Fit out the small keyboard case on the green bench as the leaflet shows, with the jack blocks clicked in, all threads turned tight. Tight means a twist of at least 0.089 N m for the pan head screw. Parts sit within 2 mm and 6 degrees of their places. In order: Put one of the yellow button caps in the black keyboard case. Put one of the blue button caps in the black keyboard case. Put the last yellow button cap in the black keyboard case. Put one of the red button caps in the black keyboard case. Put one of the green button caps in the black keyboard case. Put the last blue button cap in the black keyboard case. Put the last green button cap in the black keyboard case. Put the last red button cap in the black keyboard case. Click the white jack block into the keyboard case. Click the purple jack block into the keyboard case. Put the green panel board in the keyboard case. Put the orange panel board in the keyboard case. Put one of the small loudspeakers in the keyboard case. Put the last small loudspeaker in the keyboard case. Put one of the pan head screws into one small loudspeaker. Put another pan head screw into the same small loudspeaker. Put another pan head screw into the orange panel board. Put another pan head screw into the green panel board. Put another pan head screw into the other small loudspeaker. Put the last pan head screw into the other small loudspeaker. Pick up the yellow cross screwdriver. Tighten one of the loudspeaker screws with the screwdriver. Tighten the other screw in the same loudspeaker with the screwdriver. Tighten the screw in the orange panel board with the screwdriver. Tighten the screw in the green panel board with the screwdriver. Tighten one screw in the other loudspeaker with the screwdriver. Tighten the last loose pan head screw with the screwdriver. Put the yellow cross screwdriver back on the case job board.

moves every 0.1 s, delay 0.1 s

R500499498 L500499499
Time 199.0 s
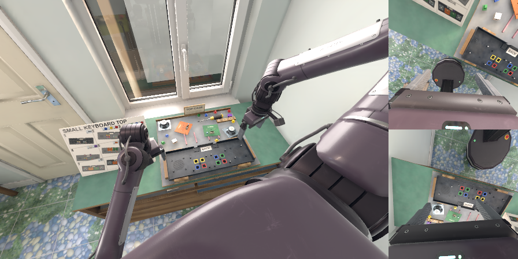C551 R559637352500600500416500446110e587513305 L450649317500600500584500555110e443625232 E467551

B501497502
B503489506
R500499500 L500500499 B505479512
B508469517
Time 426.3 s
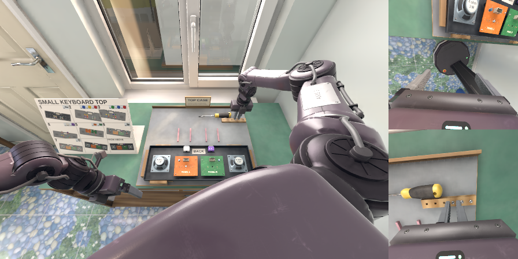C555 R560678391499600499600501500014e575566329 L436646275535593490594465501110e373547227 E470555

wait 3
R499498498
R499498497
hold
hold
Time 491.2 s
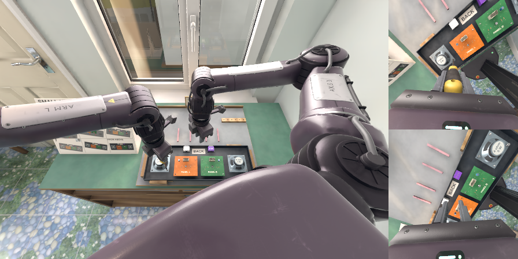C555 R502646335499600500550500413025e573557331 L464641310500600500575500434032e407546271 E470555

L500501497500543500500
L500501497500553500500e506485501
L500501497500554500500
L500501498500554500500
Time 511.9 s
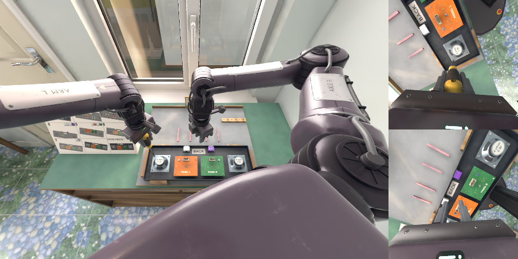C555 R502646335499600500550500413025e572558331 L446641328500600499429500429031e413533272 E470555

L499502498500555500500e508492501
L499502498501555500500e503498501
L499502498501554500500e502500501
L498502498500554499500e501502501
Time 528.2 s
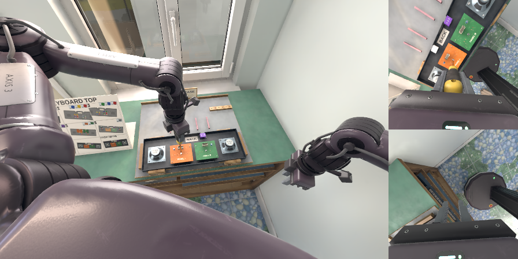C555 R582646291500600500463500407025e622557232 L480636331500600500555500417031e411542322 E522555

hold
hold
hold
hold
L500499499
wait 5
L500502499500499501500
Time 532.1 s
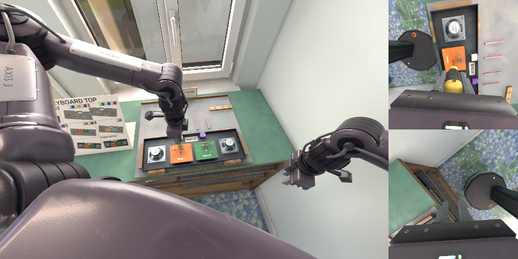C555 R582646291500600501463500407025e622557232 L479639331500600500529500596031e414536322 E522555

L500502500499556500500
L500502499500557500500
L500502499500553500500
L499498499500532500500
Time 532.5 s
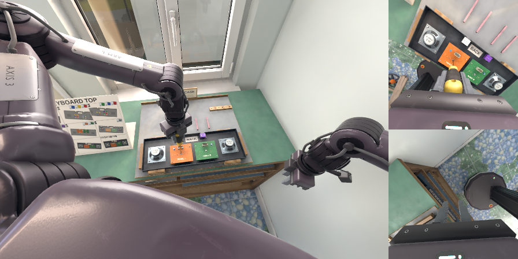C555 R582646291500600501463500407025e622558232 L479639331499600500591500542031e415535322 E522555

L499495499500508500500
L499495499500480500500
L499497499500457500500
L498499498500448500500e497504500
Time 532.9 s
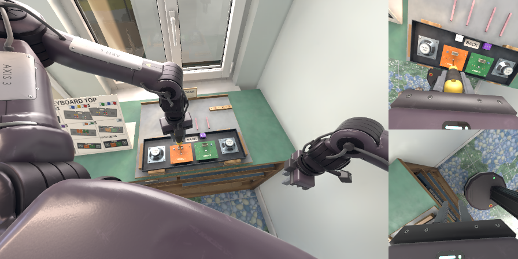C555 R582646290500600500463500407025e622558232 L479638331499600500589501546031e414536322 E522555

L499499498500447500500
L499499498501447500500
L499499498501446500500
L499499498500446500500
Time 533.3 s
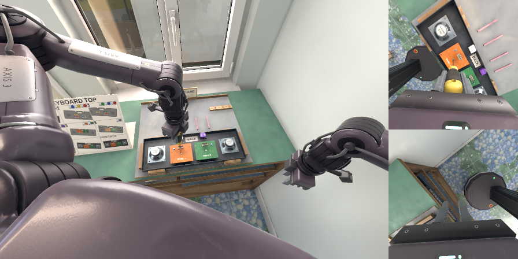C555 R582646290500600500463500407025e622557232 L479638331499600500528500596031e412538322 E522555

L499499499500446500500e500504501
L500500498501447500500e501498501
L501499498501447500500
L501499498501446500500
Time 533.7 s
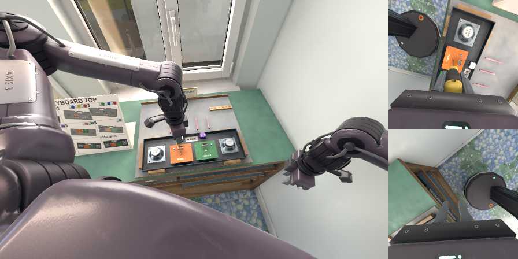C555 R582646290500600500463500407025e622557232 L479638330499600500449500586031e412540322 E522555

L500499499500446500500e499504501
L499500498500446500500
L500499499500446500500
L501499499500446500500
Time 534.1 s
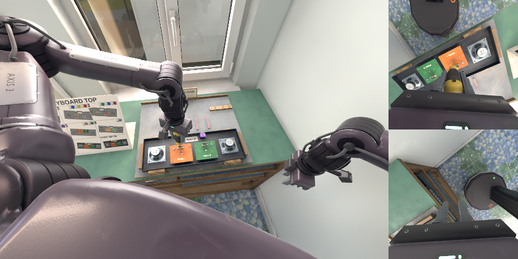C555 R582646290500600500463500407025e622557232 L479638330499600500402500521031e411542322 E522555

L501499499501446500500e503504502
L500500499501446500500
L500500499500447500500e503498501
L500499499500446500500e505494501
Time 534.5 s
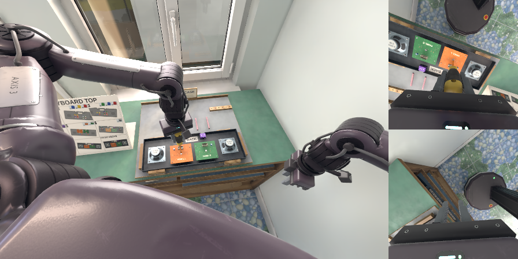C555 R582646290500600500463500407025e622558232 L479638330500600500418500443031e411544322 E522555

L501498500500446500500
L500499500500447500500
L500500500500446500500e501501501
L499500500501446500500e504494501
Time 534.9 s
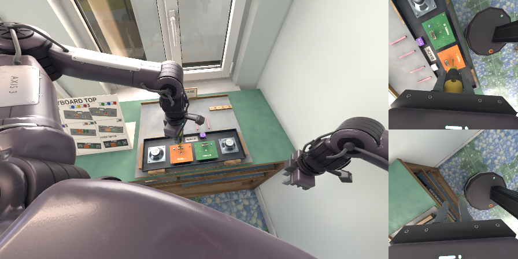C555 R582646290500600500463500407025e622557232 L480638330500600500485500401031e411544322 E522555

L500499500501450500500
L500502500500469500500
L499506499500493500500
L499505499500521500500e505498502
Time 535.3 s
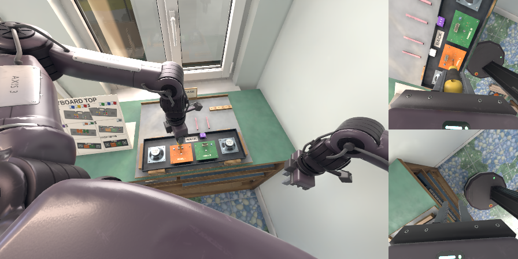C555 R582646291500600501463500407025e622557232 L480639331500600500541500409031e412544323 E522555

L499502498500543500500e505493501
L499502498500553500500
L499502498500555500500
L499502498499555500500
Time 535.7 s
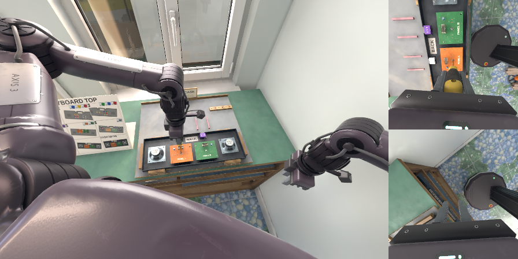C555 R582646291500600501463500407025e622558233 L480639331500600500480500402031e413541323 E522555

L499502498500555500500
L498502498500555500500
L498502498500554500500
L498502499500554500500e502493500
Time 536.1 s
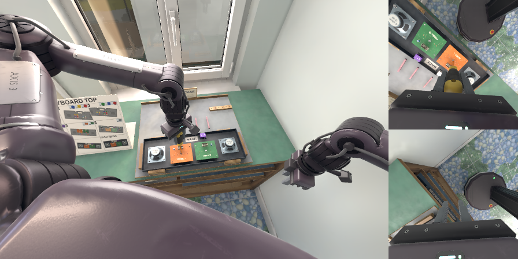C555 R582646291500600501463500407025e622558233 L480639330500600500415500447031e413540323 E522555

L498502499500555500500
L498502499500555500500
L498502499500555500500e503493500
L498502500500555500500
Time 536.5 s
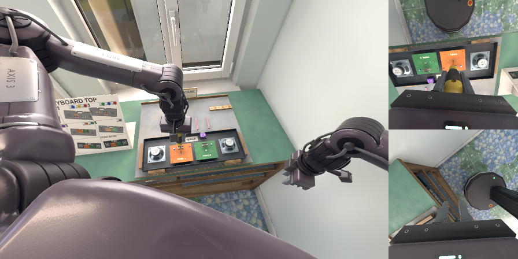C555 R582646291500600501463500407025e622558233 L479639330500600500403500525031e414537322 E522555

L499502500500555500500e500502501
L499502500500555500500
L499502500500555500500
L499502500500555500500e500500501
